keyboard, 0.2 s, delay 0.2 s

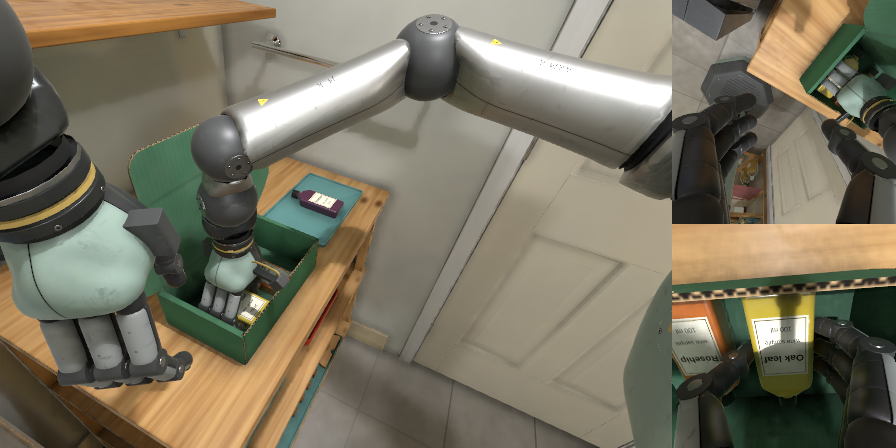R -109 495 352, 1 100 0, -40 1 -91, 54, tips 0 -37 144, 23 35 147, 0 35 147, -23 35 147. L -125 269 168, 14 98 15, -12 -14 98, 66, tips 0 48 145, 23 -36 147, 0 -36 147, -23 -36 147. Base. Camera 522, 8 63 77, 99 -13 0

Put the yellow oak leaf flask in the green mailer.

R> z5 thumb 0 -3 0 index 0 4 0 middle 0 4 0 ring 0 4 0 L> x23 thumb 0 -7 0 index 0 2 0 middle 0 2 0 ring 0 2 0
